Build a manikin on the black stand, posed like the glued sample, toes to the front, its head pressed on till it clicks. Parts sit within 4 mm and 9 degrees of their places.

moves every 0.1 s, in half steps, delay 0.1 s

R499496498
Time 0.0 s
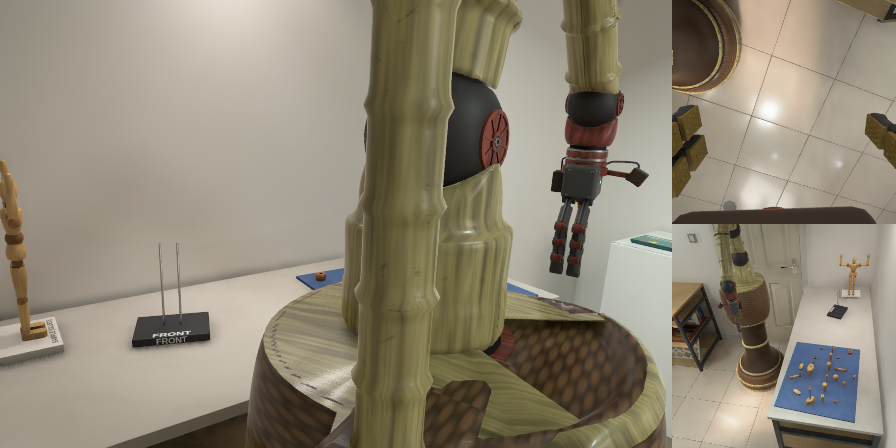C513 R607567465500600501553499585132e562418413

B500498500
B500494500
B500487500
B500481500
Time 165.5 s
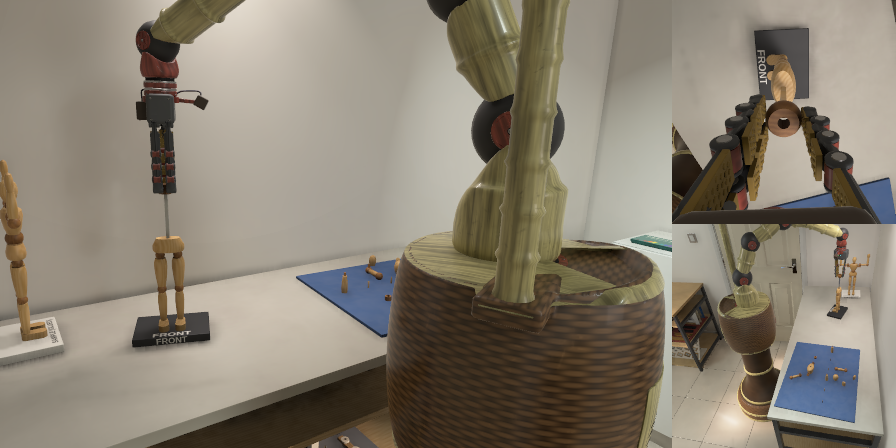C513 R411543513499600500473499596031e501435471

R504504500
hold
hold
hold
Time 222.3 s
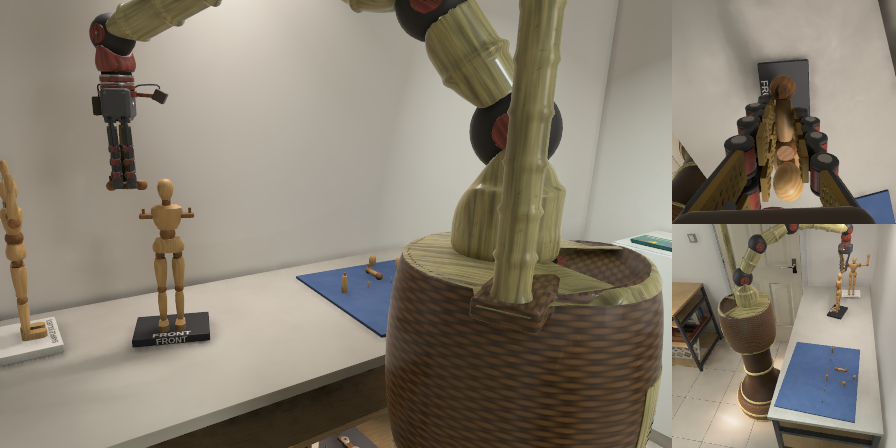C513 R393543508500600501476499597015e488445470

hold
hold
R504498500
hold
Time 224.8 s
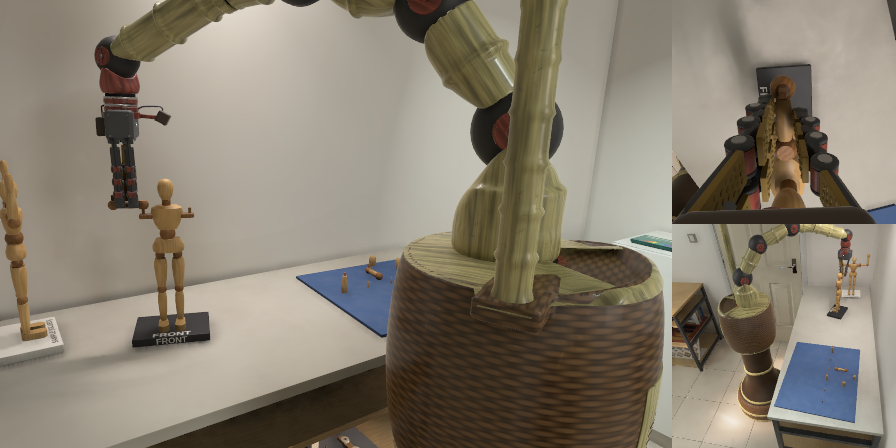C513 R392551508499600500475500597015e487448471

R504506500
R504506500
R504504500
R504502500
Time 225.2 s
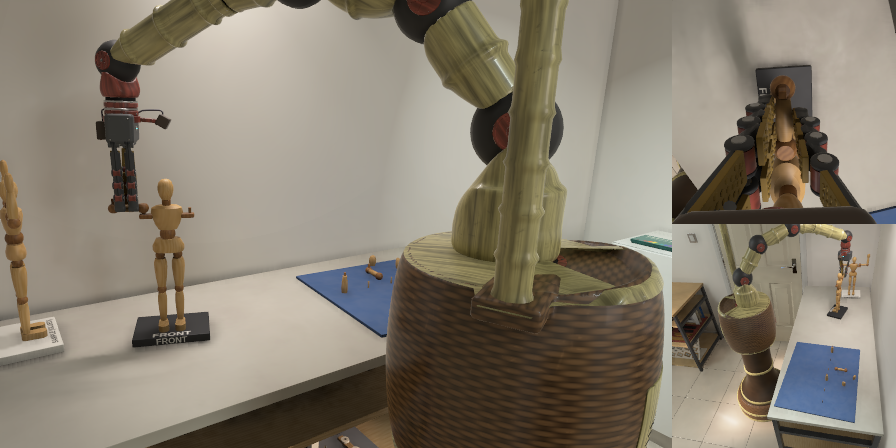C513 R392553508499600500475500597015e487449471

hold
R504498500
hold
hold
R504496500500500500520
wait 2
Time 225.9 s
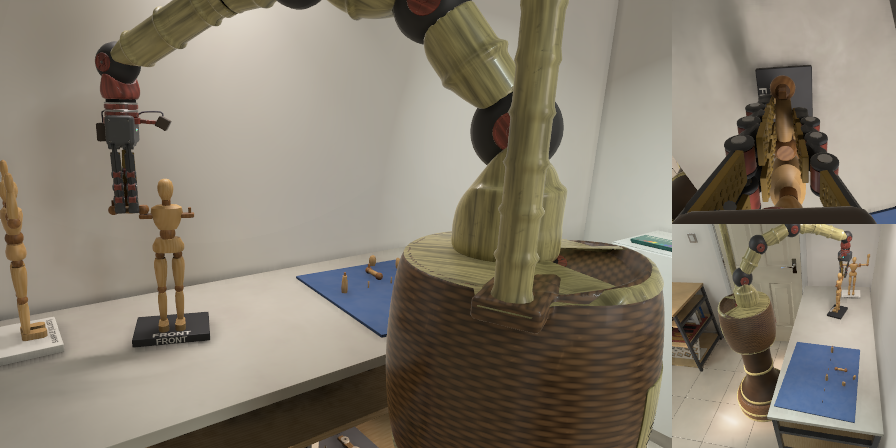C513 R393553508499600500475500597015e487449471

hold
hold
hold
hold
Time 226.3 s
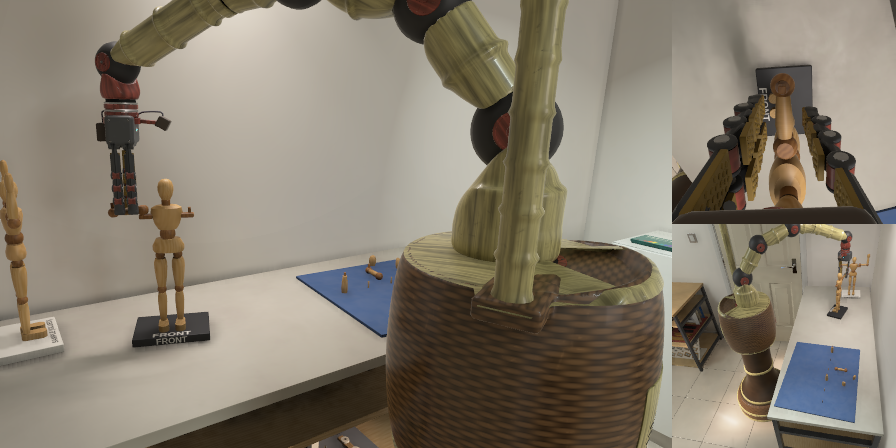C513 R393553508499600500475500597036e487449471

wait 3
R505468502
R506436504500502500500
R516402510500504500500
R532396520500508500500
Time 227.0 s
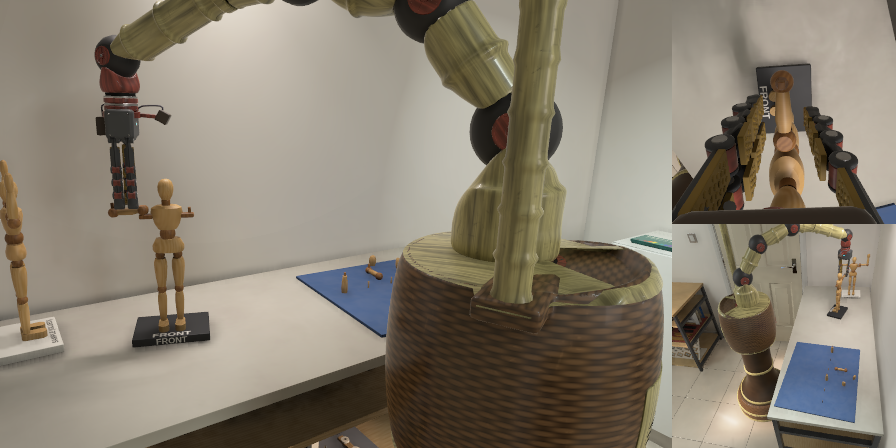C513 R393546509499600500476500597036e489444471

R553408538500514500500
R574436552500518500500
R588474563499522498500
R592502567499524498500
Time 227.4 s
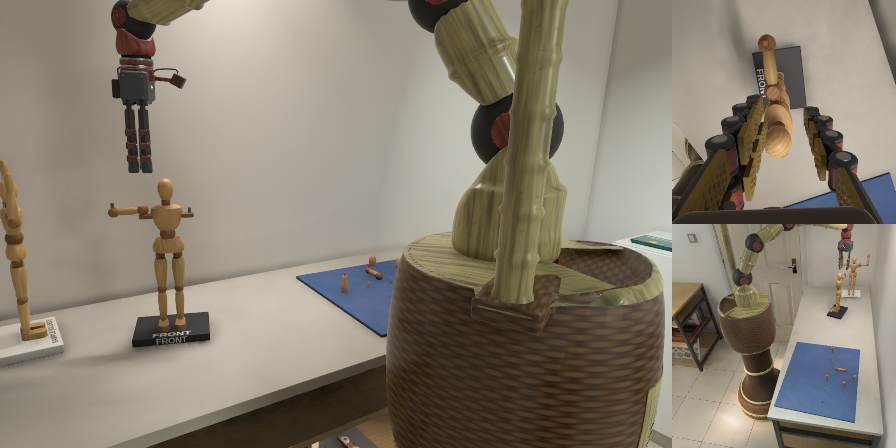C513 R402531515498600500484499599036e496437472

R592528566499524498500
R589538565500524500500
R590544562500524500500
R588542563500524500500
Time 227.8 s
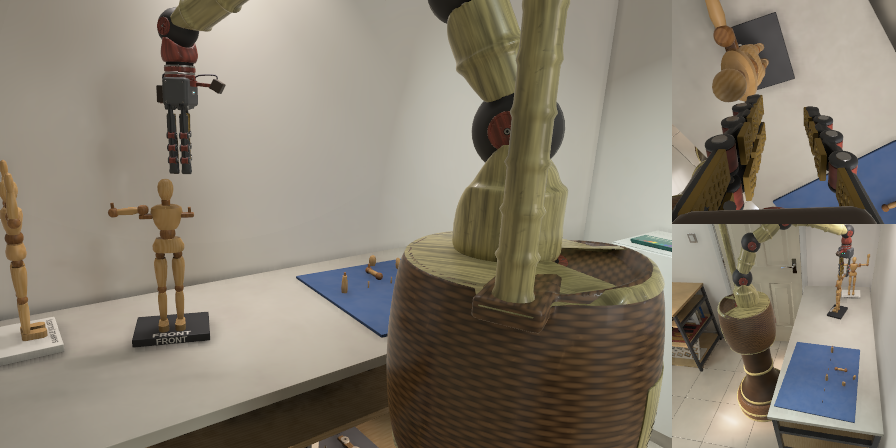C513 R419535528499600500500500600036e506432477

R588544563502522499500
R588546563502522499500
R589544560502524499500
R589544560500524500500
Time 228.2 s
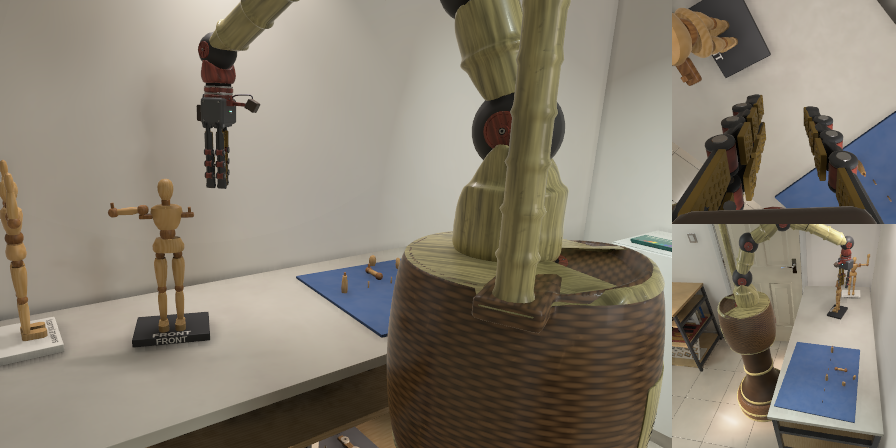C513 R436545541498600500516500599036e513431482

R587546561499522498500
R588546563502522499500
R587546561502524499500
R587544561502524499500
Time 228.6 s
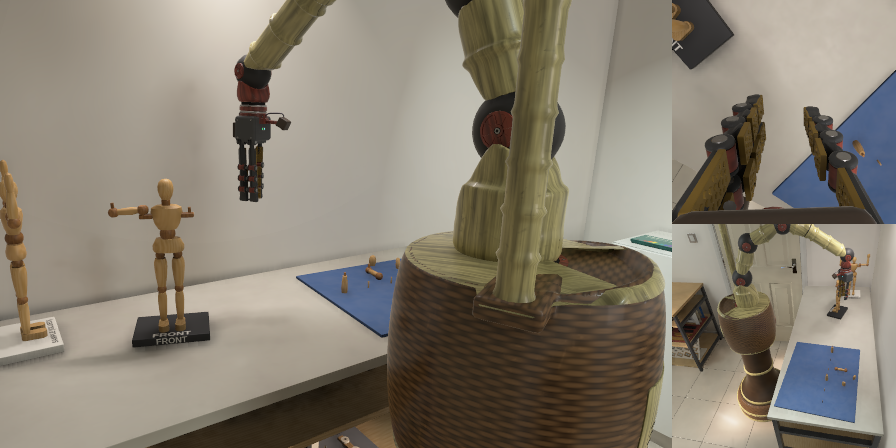C513 R453555554499600500532501595036e519433489

R586544559500522500500
R586546559502522499500
R586546559502524499500
R586544559502524499500
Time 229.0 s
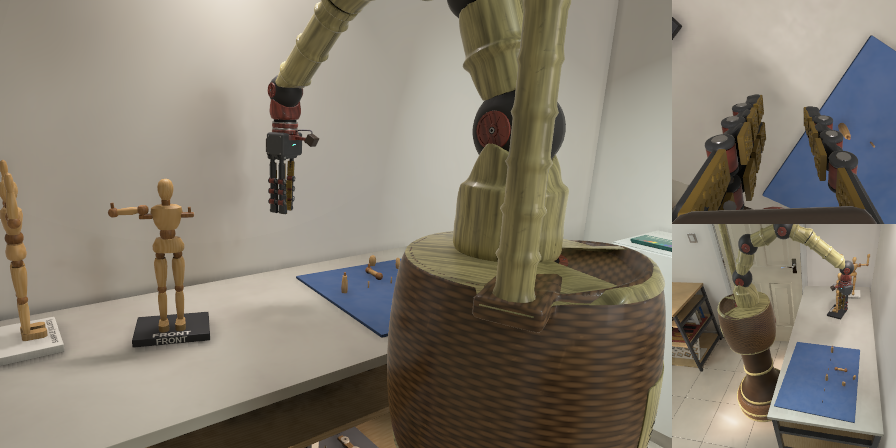C513 R470565567498600500547501588036e525437497

R584544560502524499500
R586546559502522499500
R584544560502522499500
R585544558502522499500
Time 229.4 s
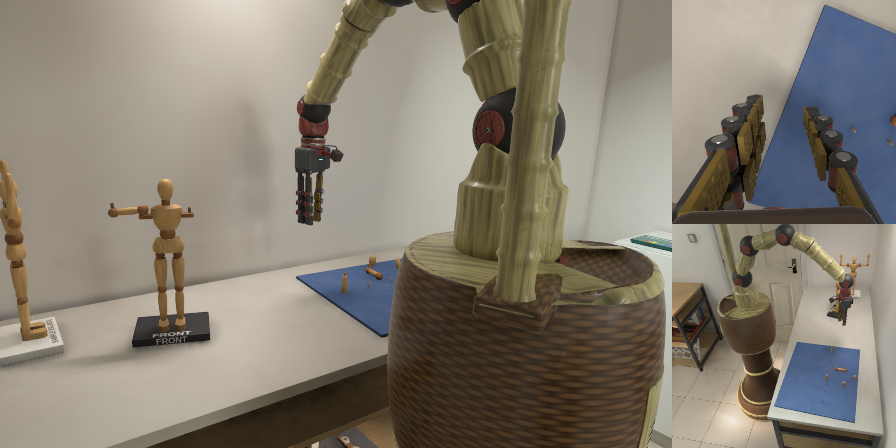C513 R487574580498600500561501580036e530442506

R583544559502524499500
R583544559502524499500
R584546560502524499500
R584546560502522499500
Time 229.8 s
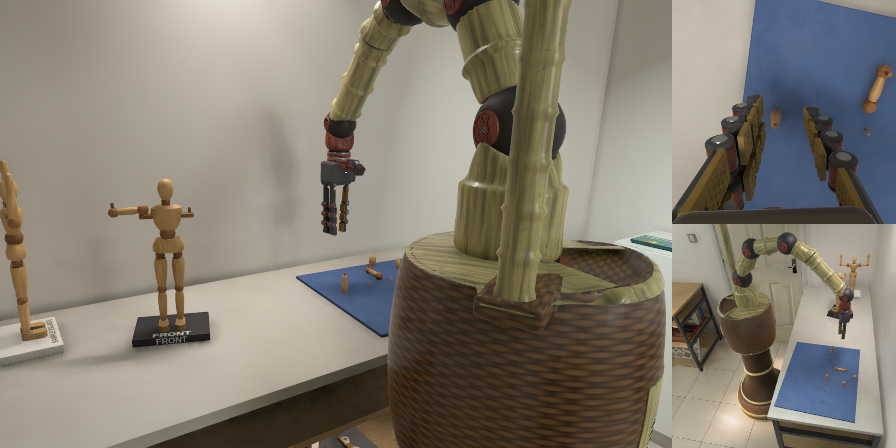C513 R506585594499600500574501567036e539452519

R585548558502522499500
R583548557502522499500
R575558551502522499500
R564564546502518499500
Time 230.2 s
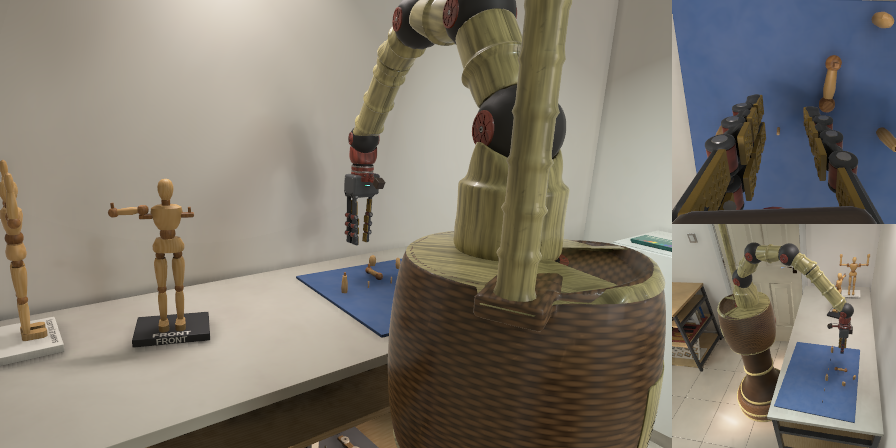C513 R521594605499600500583501556036e545459526

R544562529502512499500
R524548517502506499500
R508530503
R501514497
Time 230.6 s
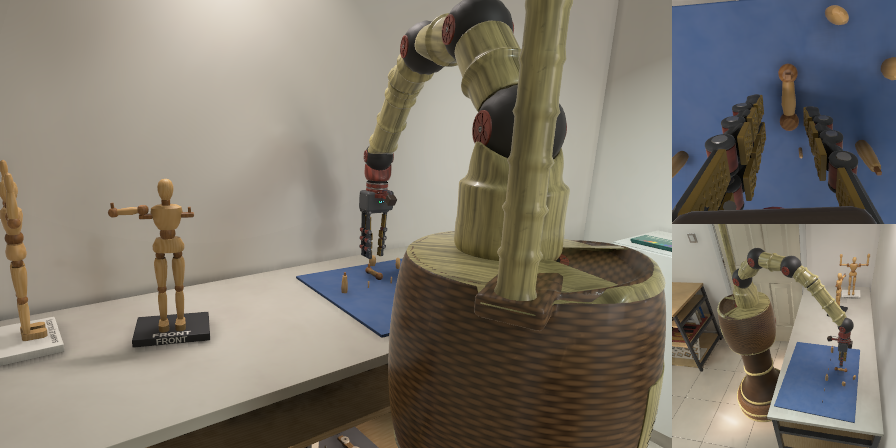C513 R531607613499600499588501548036e549471533

R500502496
R501498497
hold
hold
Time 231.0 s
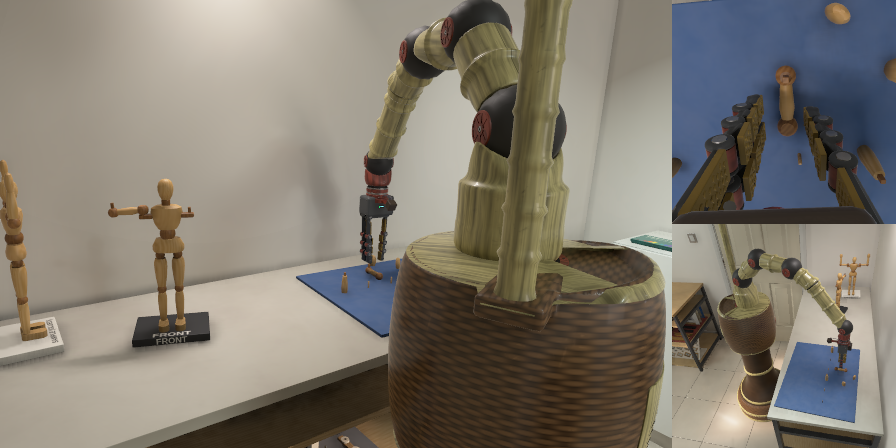C513 R531610613499600500588501548036e549473534

hold
hold
R500496496
R497496495
R496496493
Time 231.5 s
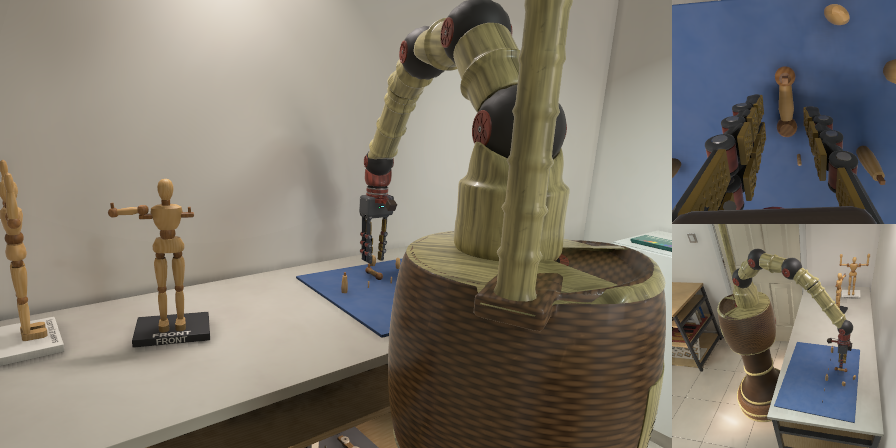C513 R531610613499600500588501548036e549473534

hold
Re499518494
hold
hold
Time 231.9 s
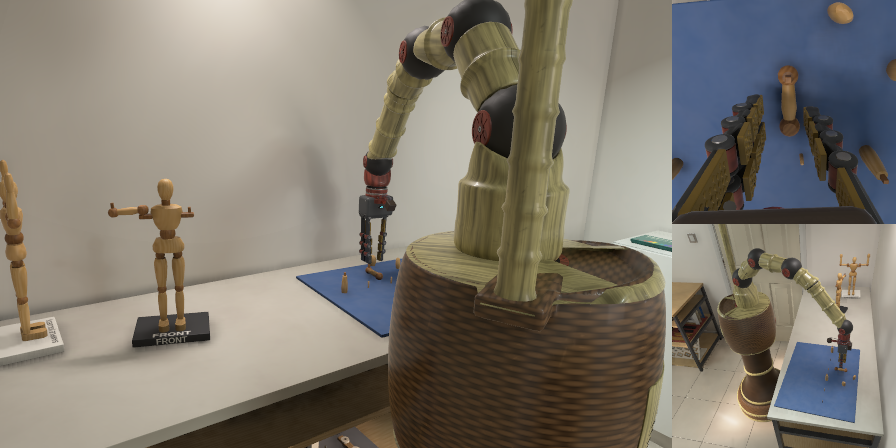C513 R530610612499600500588501548036e548473533

R504518500502500499500
R507538501
R506550499
R503540501502502499465
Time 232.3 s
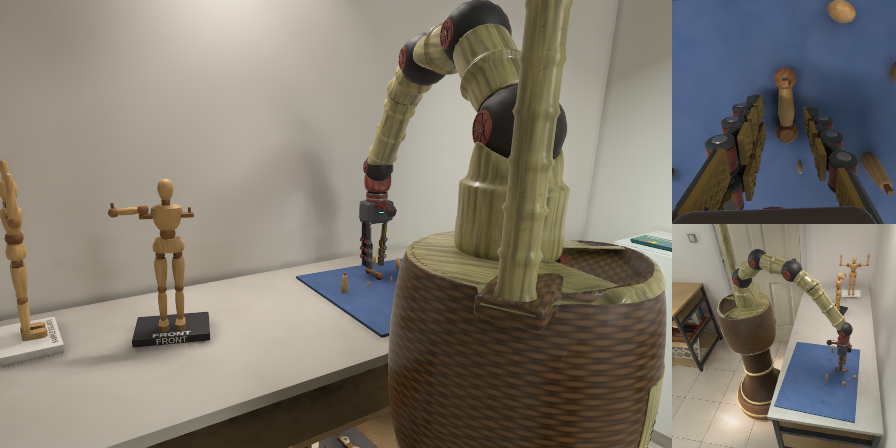C513 R531615613500600500588500548036e549476534

R501528497
R500516496
hold
R501498497
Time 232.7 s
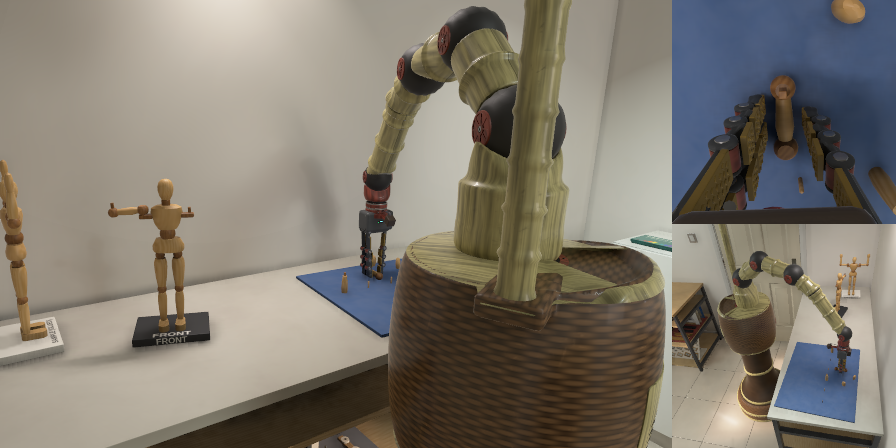C513 R531621613500600501588499547025e548481535

hold
hold
hold
hold
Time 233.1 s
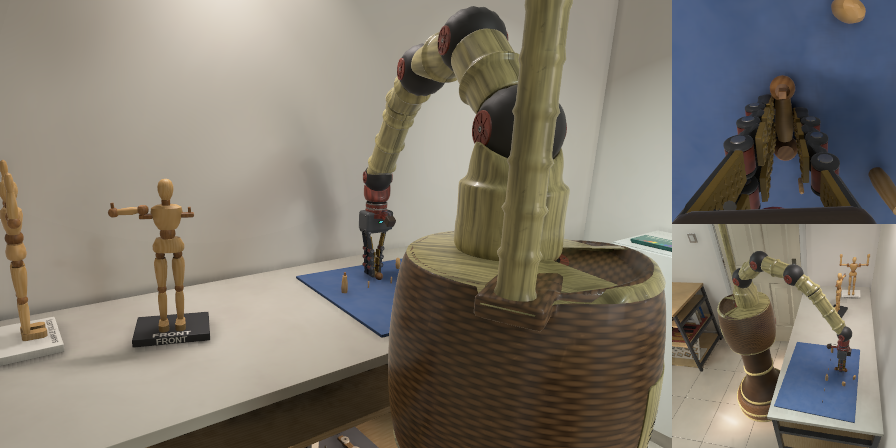C513 R531621613500600501588499548016e548481535

hold
hold
R501498497
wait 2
R491474487501504502500
R478452475501512502500
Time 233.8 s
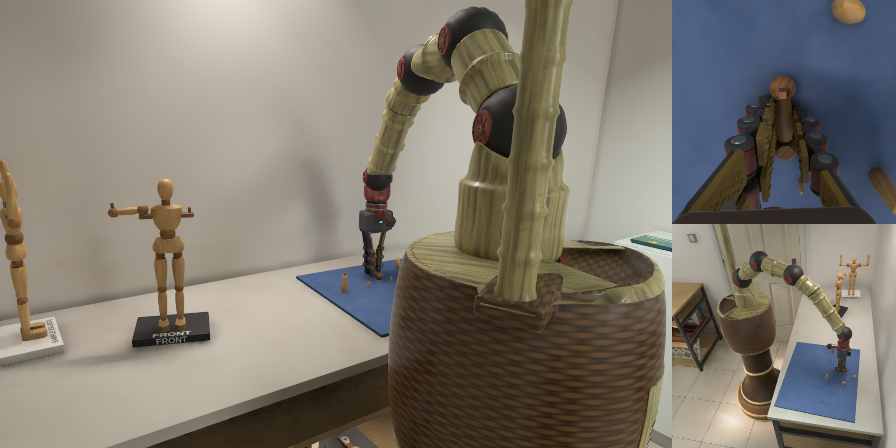C513 R531621613500600501588499548015e548481536

R455434456500522500500
R437436438499532498500e464452464
R428440429499536498500e460454460
R426442430498538501500e462454456
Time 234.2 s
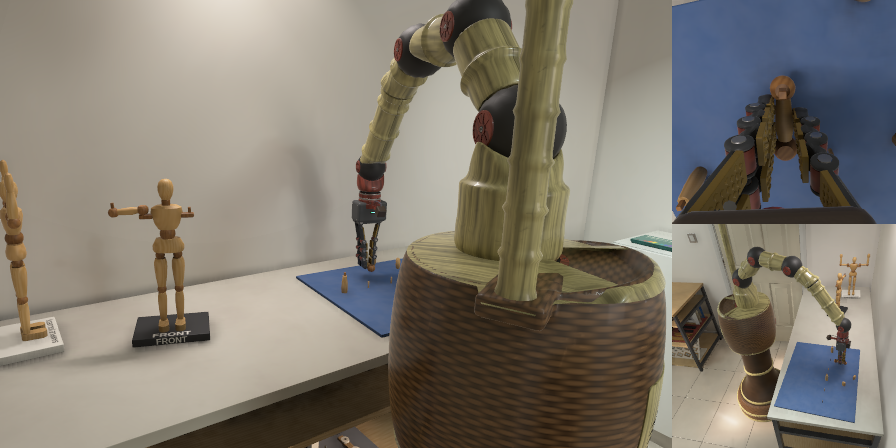C513 R524611606500600502594500535015e544470529

R427442432498538501500
R429444431498538501500
R429442431498538501500
R426440430498538501500
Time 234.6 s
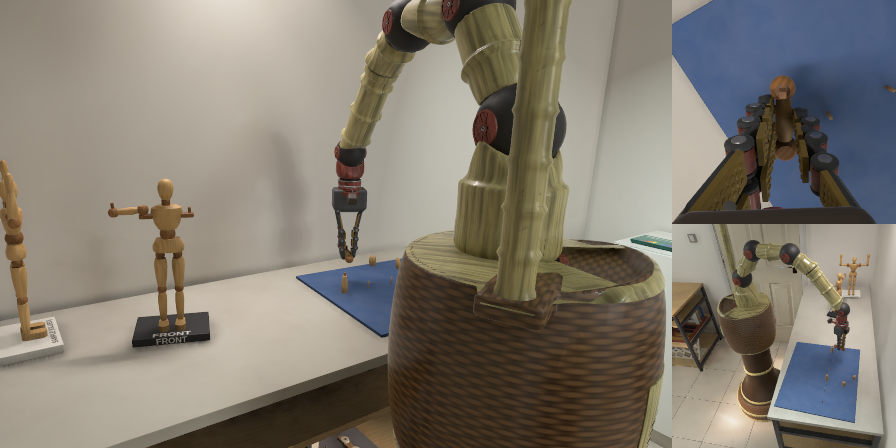C513 R509600592500600502600500510015e537459519

R426440430498538501500
R426442430500538500500
R429442431500538500500
R428442429498538501500
